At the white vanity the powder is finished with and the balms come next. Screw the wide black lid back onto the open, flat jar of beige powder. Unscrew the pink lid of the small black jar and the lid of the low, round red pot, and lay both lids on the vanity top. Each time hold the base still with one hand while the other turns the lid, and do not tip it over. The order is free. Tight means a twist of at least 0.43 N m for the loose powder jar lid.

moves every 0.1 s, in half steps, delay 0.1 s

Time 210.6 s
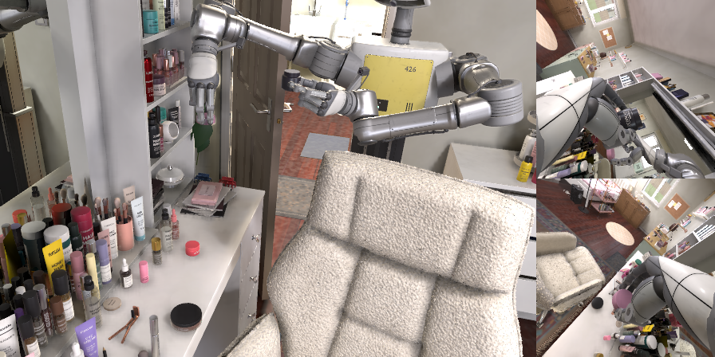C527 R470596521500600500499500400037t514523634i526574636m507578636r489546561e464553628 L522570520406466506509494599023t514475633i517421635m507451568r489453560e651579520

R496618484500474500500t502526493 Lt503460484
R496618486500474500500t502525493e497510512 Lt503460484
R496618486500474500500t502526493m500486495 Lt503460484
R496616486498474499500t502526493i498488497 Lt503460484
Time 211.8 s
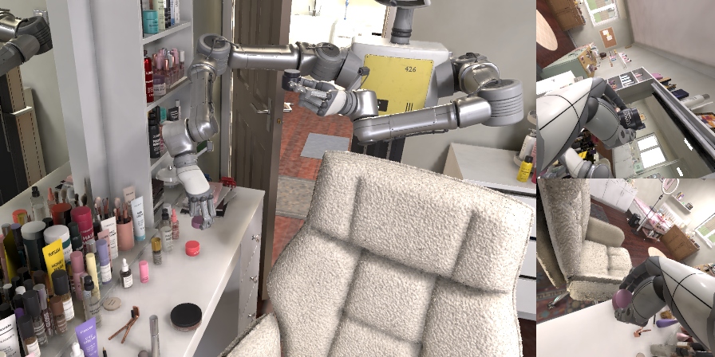C527 R467668514500600500552500415037t514523634i526574636m507577636r489546561e464580605 L522569520406466506509494599023t514475633i517421635m507451568r489453560e651579520

R493616488500482500500t502526493e509572484 Lt503460484
R495618490499486502500t502526493e511570483 Lt503460484
R497620491499490502500t501526493e514574487 Lt503460484
R495612490499494502500t501526493e519566493 Lt503460484
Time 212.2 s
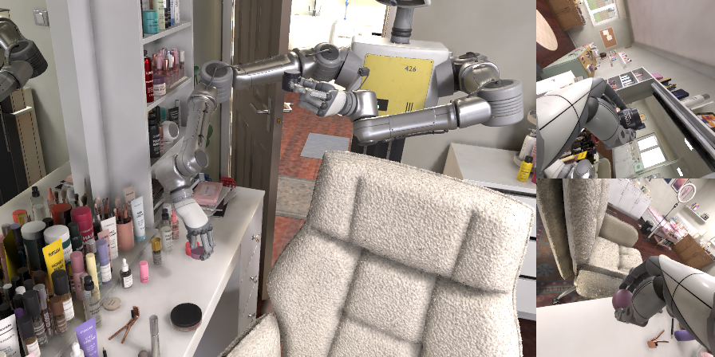C527 R466692513501600500564500423037t514523634i526574636m507577636r489546561e469599596 L522570520406466506509494599023t514475633i517421635m507451568r489453560e651579520

R496604493t501526493e520562496 Lt503460484
R496592493t501526493e518552497 Lt503460484
R494570492t501526493e512534503 Lt503460484
R495552490t501526493 Lt503460484
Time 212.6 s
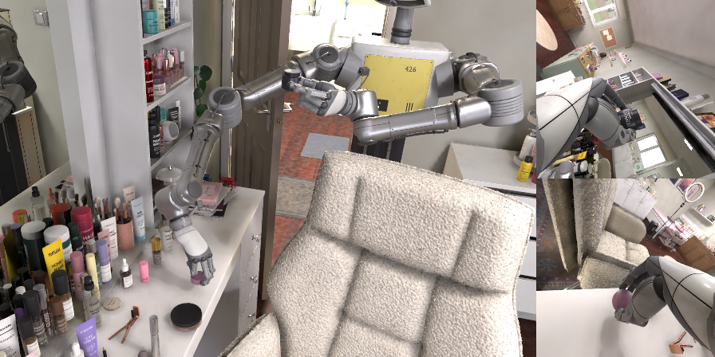C527 R466713512501600500566500425037t514523634i526574636m507577636r489546561e477616589 L522569520406466506509494599023t514475633i517421635m507451568r489453560e651579520

R493538489499500504500t501526493 Lt503460484
R494530492t501526493 Lt503460484
R494518492t501526493 Lt503460484
Rt501526493 Lt503460484
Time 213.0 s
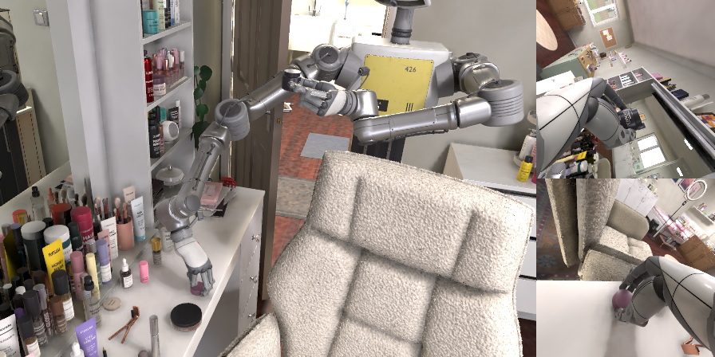C527 R466721512500600500566500425037t514523634i526574635m507577636r489546561e482623585 L522570520406466506509494599023t514475633i517421635m507451568r489453560e651579520

Rt501527493 Lt503460484
Rt501527493 Lt503460484
Rt501519496i499492498m500490497 Lt503460484
Rt500506499i500498499m500497499 Lt503460484
Rt500499500i500501500m500501500 Lt503460484
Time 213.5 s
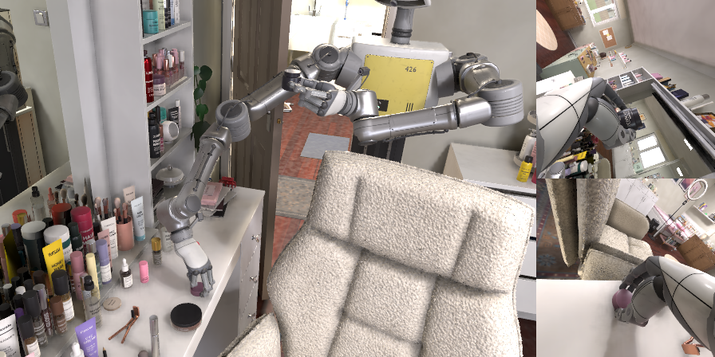C527 R465721512499600500566501425037t514523634i526575635m507578636r489546561e482623585 L522570520406466506509494599023t514475633i517421635m507451568r489453560e651579520

Lt503460484
Rt500499500i499500500 Lt503460484
Rt500499500i500501500m500501500 Lt503460484
Rt500497500i500503500m500503500 Lt503460484
Rt499494500i500509500m500507500r500499503 Lt503460484
Rt499491500i499512500m500511500r500499506 Lt503460484
Rt499492500i499512500m500514499r500499506 Lt503460484
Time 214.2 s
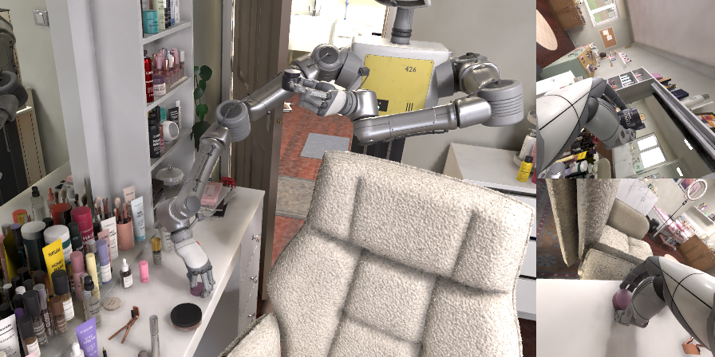C527 R465721512499600500566500425046t513519634i526580636m507581636r489546561e482623585 L522570520406466506509494599023t514475633i517421635m507451568r489453560e651579520

Ri499507500m500512499r500499506 Lt503460484
Ri500502500r500499505 Lt503460484
R496500493m500498500r500499504 Lt503460484
R496484493m500495501 Lt503460484
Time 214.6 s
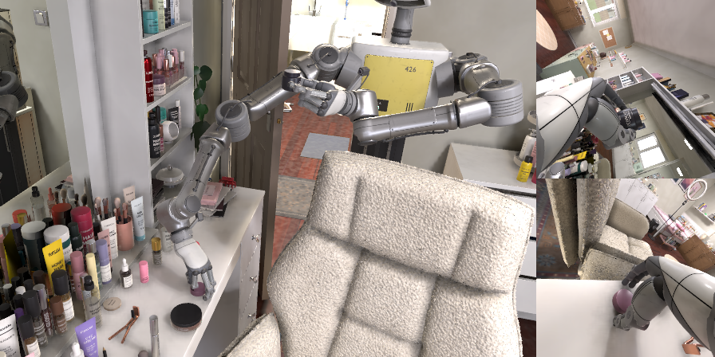C527 R465721512499600500566500425066t512511634i525591636m507596635r489544569e482623585 L522570520406466506509494599023t514475633i517421635m507451568r489453560e651579520

R497460495 Lt503460484
R497436495501500498500 Lt503460484
R499420498m500499500e438408555 Lt503460484
R501408498t500501500e441400551 Lt503460484
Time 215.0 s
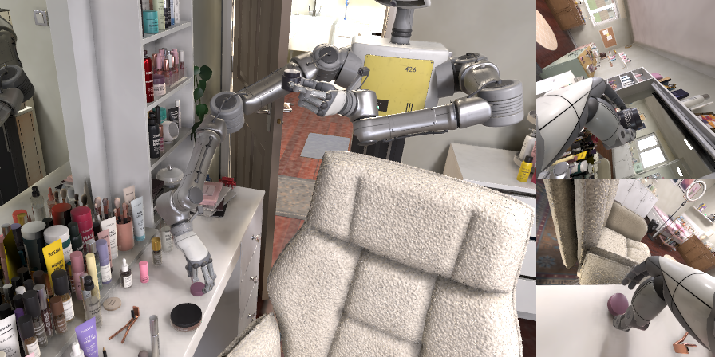C527 R465713512499600500566500425064t512511634i526590636m507591636r489544571e476616589 L522570520406466506509494599023t514475633i517421635m507451568r489453560e651579520

R502402499500498500500e447398559 Lt503460484
R502396501498496501500e452398563 Lt503460484
R504392501496496501500e458400565 Lt503460484
R507392506495494503500e463404568 Lt503460484
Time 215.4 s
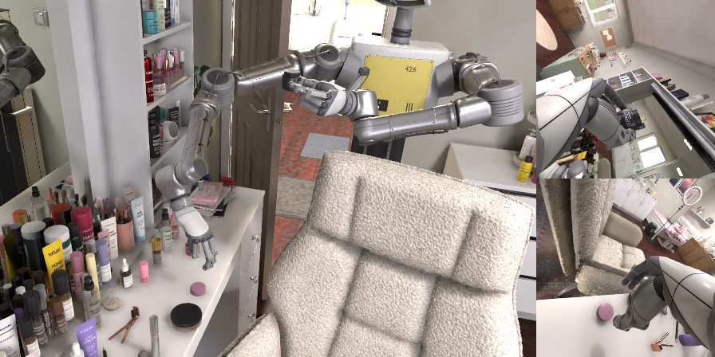C527 R466692512499600499566500425063t512511634i526590636m507591636r489544571e469599596 L522569520406466506509494599023t514475633i517421635m507451568r489453560e651579520

R508390507493492504500e470406573 Lt503460484
R509390511490492505500e473408577 Lt503460484
R511392512489492507500e478414581 Lt503460484
R513394514489490507500e484420583 Lt503460484
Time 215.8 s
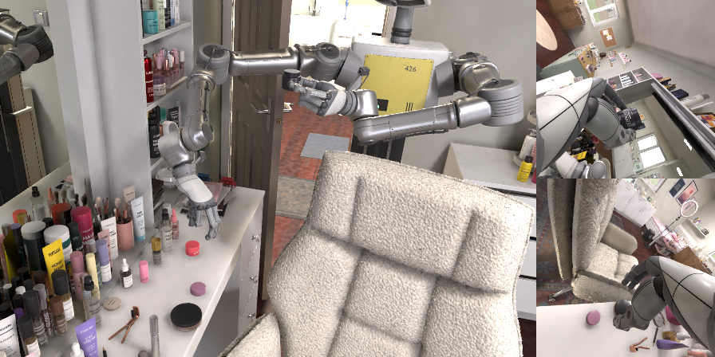C527 R467669514495600493570498428063t512511634i526590636m507591636r489544571e464582606 L522569520406466506509494599023t514475633i517421635m507451568r489453560e651579520

R513390512489490509500 Lt503460484
R513390512489490507500 Lt503460484
R513390512489490507500 Lt503460484
R513392514489490507500 Lt503460484
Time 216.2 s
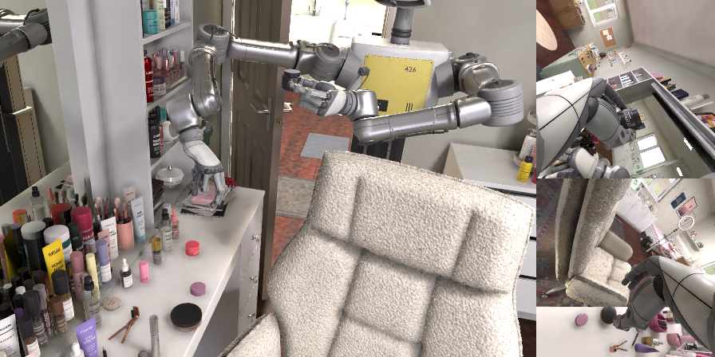C527 R470646518489598484575497433063t512511634i526590636m507591636r489544571e462570617 L522570520406466506509494599023t514475633i517421635m507451568r489453560e651579520

R513392514487490509500 Lt503460484
R513392514488488507500 Lt503460484
R513392514489488507500 Lt503460484
R515392513489490507500 Lt503460484
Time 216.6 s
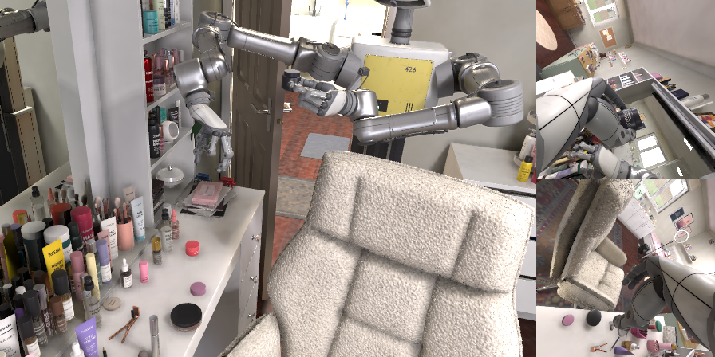C527 R472623521485595474579496439063t512511634i526590636m507591636r489544571e462562627 L522570520406466506509494599023t514475633i517421635m507451568r489453560e651579520

R515394513489490507500 Lt503460484
R513392512489490507500 Lt503460484
R513392512489490509500 Lt503460484
R513392514489490509500 Lt503460484
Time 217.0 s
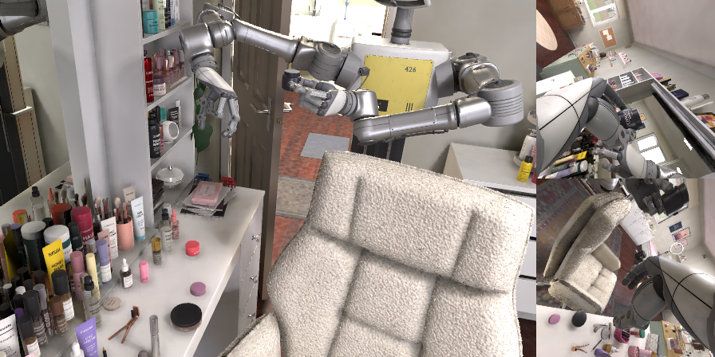C527 R475600524482592466584496446063t512511634i526590636m507591636r489544571e463556634 L522570520406466506509494599023t514475633i517421635m507451568r489453560e651579520

R513392514489490509500 Lt503460484
R513392512489490507500 Lt503460484
R519394512489490507500 Lt503460484
R530396511489488507500 Lt503460484
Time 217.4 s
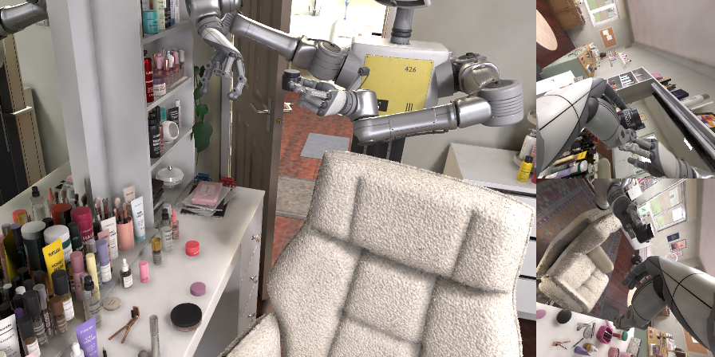C527 R477577528478587457588498452063t512511634i526590636m507591636r489544571e465553637 L522569520406466506509494599023t514475633i517421635m507451568r489453560e651579520

R545404509489486507500 Lt503460484
R569424506489484507500 Lt503460484
R589448501492484506500e507480525 Lt503460484
R599476496495486503500 Lt503460484
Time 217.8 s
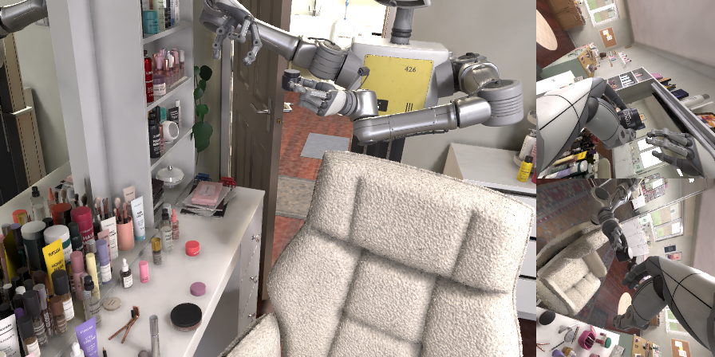C527 R486557530478582448592500461063t512511634i526590636m507591636r489544571e465551636 L522570520406466506509494599023t514475633i517421635m507451568r489453560e651579520

R602498493498488499500 Lt503460484
R598514492500488500500 Lt503460484
R591518489500488500500 Lt503460484
R584526483501488498500 Lt503460484
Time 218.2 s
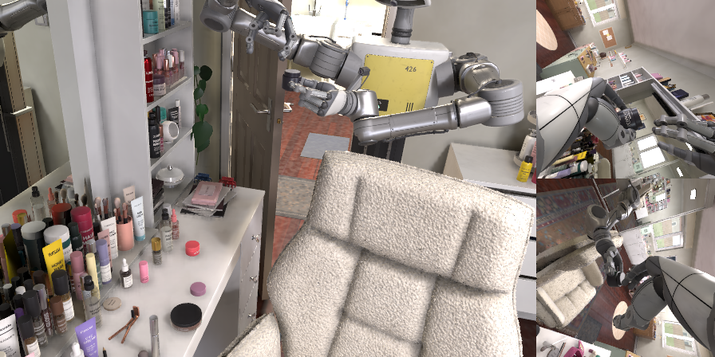C527 R507554530481581444595501469063t512511634i526590636m507591636r489544571e466549632 L522570520406466506509494599023t514475633i517421635m507451568r489453560e651579520

R573534478501490498500 Lt503460484
R548542471 Lt503460484
R520546466500496500500 Lt503460484
R503542468 Lt503460484
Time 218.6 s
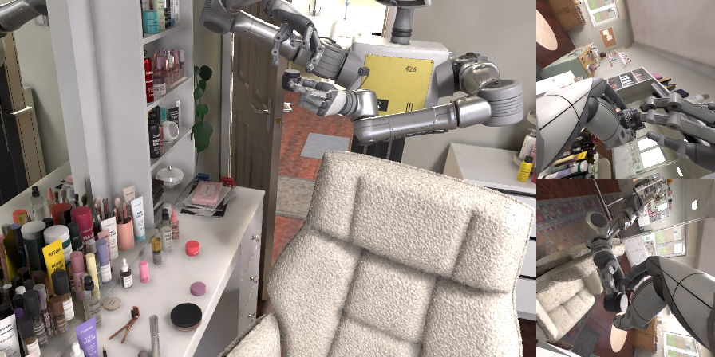C527 R521561526485581443597501475063t512511634i526590636m507591636r489544571e466549624 L522570520406466506509494599023t514475633i517421635m507451568r489453560e651579520

R497532474 Lt503460484
R498516485 Lt503460484
Lt503460484
Lt503460484
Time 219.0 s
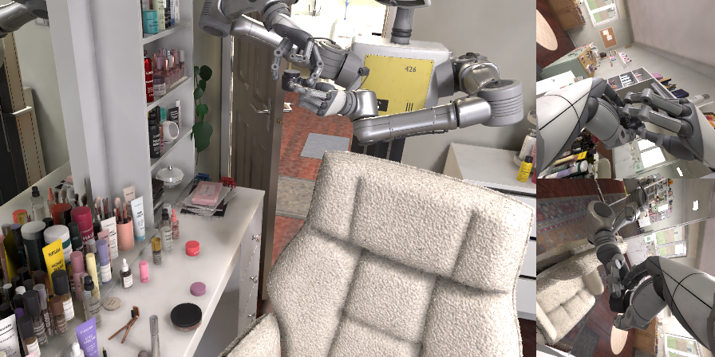C527 R521568521486581443597501476063t512511634i526590636m507591636r489544571e466551622 L522570520406466506509494599023t514475633i517421635m507451568r489453560e651579520

Lt503460484
Rt500502500i500498500m500498500 Lt503460484
Rt501505500i500495500m500494500 Lt503460484
Rt501508500i500492500m500491500 Lt503460484
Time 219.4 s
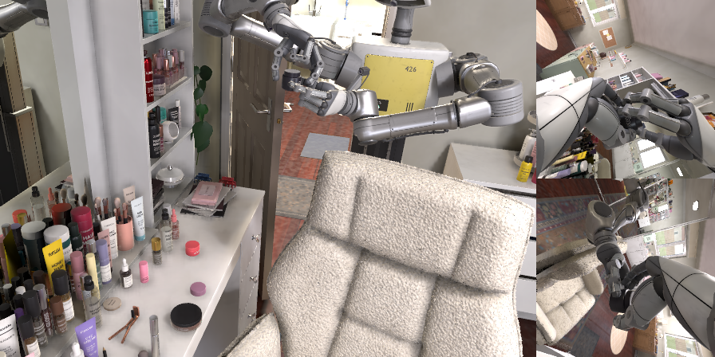C527 R521567521486581443597501476063t512512634i526590636m507591636r489544571e466551622 L522569520406466506509494599023t514475633i517421635m507451568r489453560e651579520

Rt502510500i500490500m500489500 Lt503460484
Rt502511500i500489500m500489500 Lt503460484
Rt502509500i500494500m500494500 Lt503460484
Rt500497500i500494500m500499500 Lt503460484
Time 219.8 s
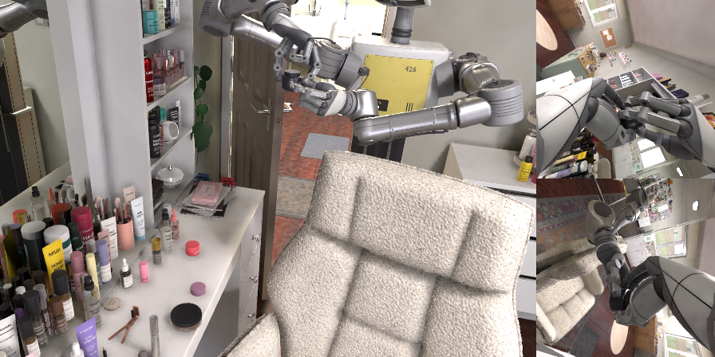C527 R521567521486581443597500476043t514520634i526579636m507579636r489544571e466551622 L522570520406466506509494599023t514475633i517421635m507451568r489453560e651579520

Rt500509498i499495499m500494498 Lt503460484
Rt502527493i498487497m500486495r500500497 Lt503460484
Rt504540486i498482494m499481492 Lt503460484
Rt503532491i498486496m499485495r500500497 Lt503460484
Rt503533490i498484496m499483494r500500497 Lt503460484
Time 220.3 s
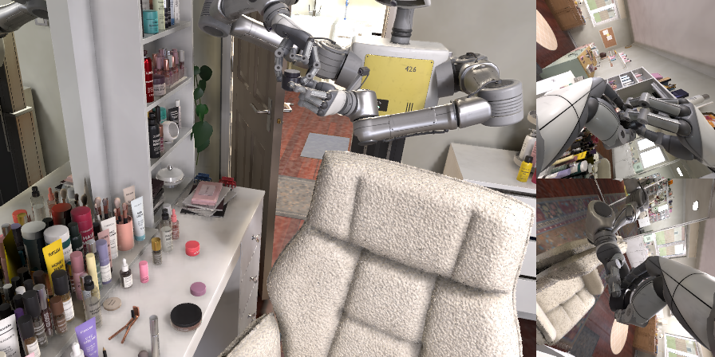C527 R521567521486581443597500476038t514522634i526576635m507577635r489544569e466551622 L522570520406466506509494599023t514475633i517421635m507451568r489453560e651579520

Rt503532490r500500497 Lt503460484
Rt503534490r500500497 Lt503460484
Rt503535489i498483495m500482494r500501497 Lt503460484
Rt504537488i498481495m499481493r500501497 Lt502471491i504534489
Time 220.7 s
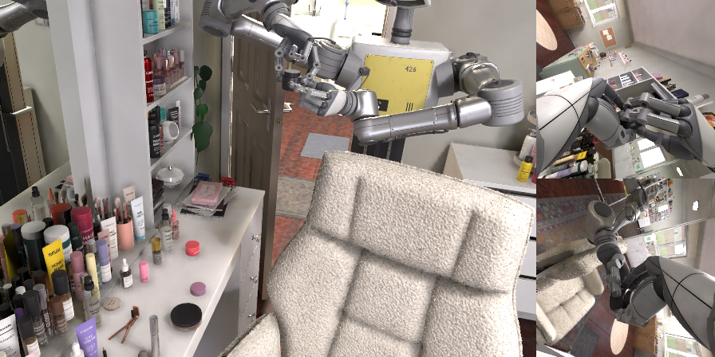C527 R521567521486581443597500476038t514522634i526576635m507577635r489544565e466551622 L522570520406466506509494599023t514475633i517421635m507451568r489453560e651579520

Rt503535489i498483495m499482494r500501497 Lt500491498i501510498
Rt503533490i498484496m499483494r500501497 Lt500501500i500499500
Rt503531491i498485496m500484494
Rt502530491i498486496r500501499 Li500499500
Rt502529492m500485495r499501499 Lt500500499
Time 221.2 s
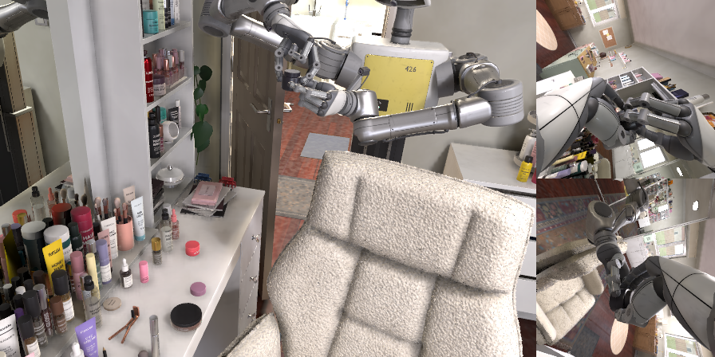C527 R521567521486581443597500476038t514522634i526576635m506577635r489545561e466551622 L522570520406466506509494599026t514478633i517419635m507451568r489453560e651579520

Rt502529492 Lt500502500i500497500
Rt502529492 Lt499508500i500493500m500501504r500502504
Rt502529492 Lt498511501i499489500m500501506r500501505
Rt502528492 Lt498511501i499488500m500500506r500501506
Rt502528492 Lt499508500m500500507r500501506
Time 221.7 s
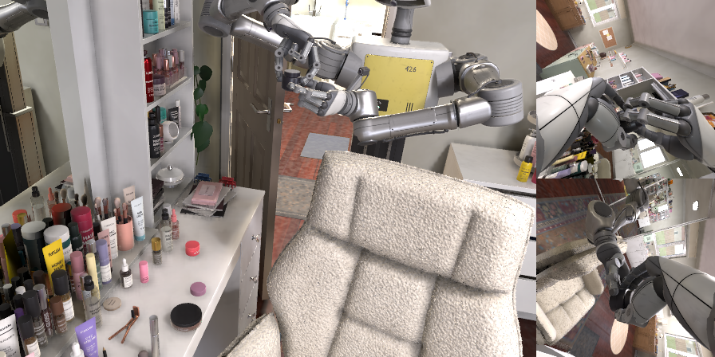C527 R521567521486581443597500476038t514522634i526576635m507577636r488546560e466551622 L522570520406466506509494599039t513486634i517410636m507452572r489454564e651579520

Rt502528492 Li500497500m500500506r500501505
Rt502530492 Li500501500m500501505r500502504
Rt502531491 Lm500501503r500501503
Rt502531491
Rt502531491
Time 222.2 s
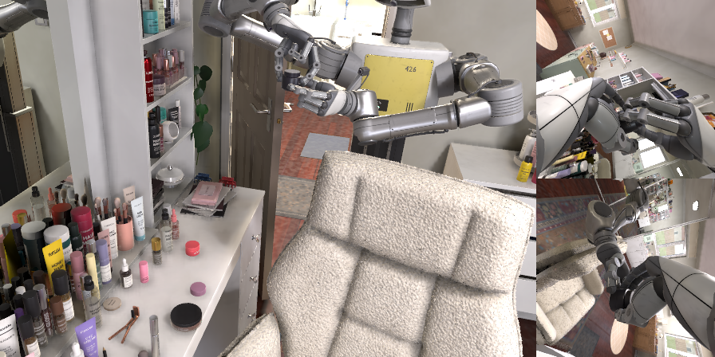C527 R521567521486581443597500476038t514522634i526576635m507577636r488546560e466551622 L522570520406466506509494599046t512492633i516406635m507453580r489456571e651579520

Rt502531491m499484494
Rt502531491
Rt502531491
Rt502531491
Rt502531491
Rt502531491i499485496e492514527
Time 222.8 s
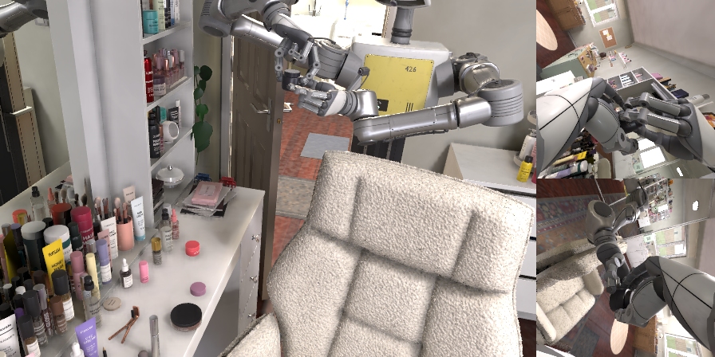C527 R521567521486581443597500476038t514522634i525576635m506577635r488546560e466551622 L522570520406466506509494599046t512492633i516406636m507453580r489456571e651579520

Rt502531491e490526520
R502504494t502531491e489530516
Rt502531491e490528514
Rt502530491e490530512
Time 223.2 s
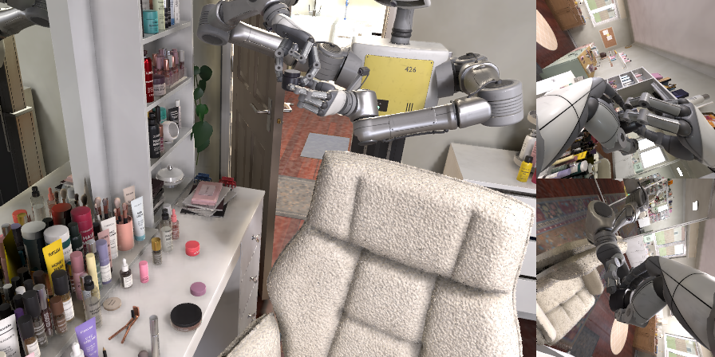C527 R521567521486581443597500476038t514522634i527575635m507577635r488546560e464557619 L522570520406466506509494599046t512492633i516406636m507453580r489456571e651579520

Rt502530492e491532508
Rt502530492m500485495e492542500
Rt502530492e495546490
Rt502530492i497486497e496554484
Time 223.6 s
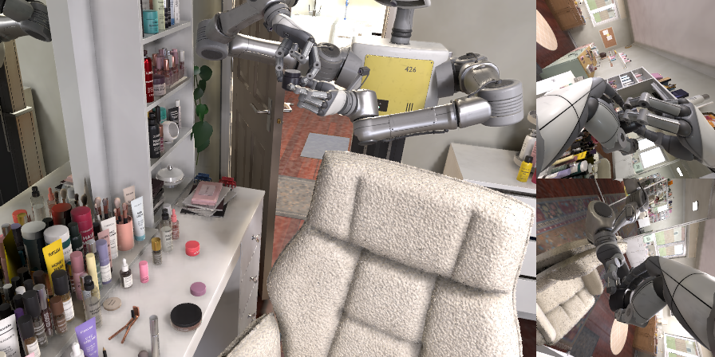C527 R521567522486581443597500476038t514522634i527575635m507577636r488546560e463568613 L522569520406466506509494599046t512492633i516406636m507453580r489456571e651579520

Rt502529492e496532499
Rt502529492
R501500496t502529492
Rt502528492i499486496
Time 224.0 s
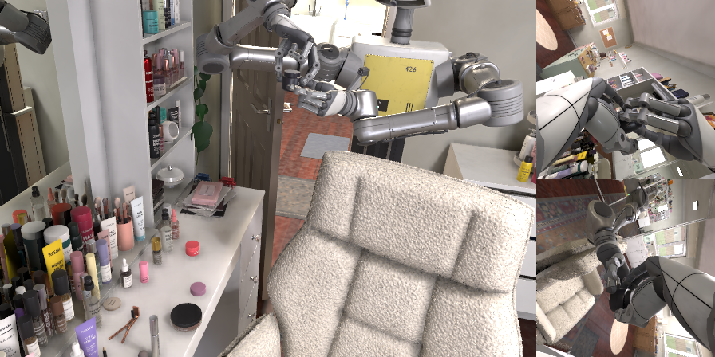C527 R521568521486581443597500476038t514522634i525576636m507577636r488546560e464577606 L522570520406466506509494599046t512492633i516406636m507453580r489456571e651579520

Rt502528493i499487496m499486495
R497502495t502527493
R481502494t502527493
R459500496501502498500t502529492i498487497m499485495
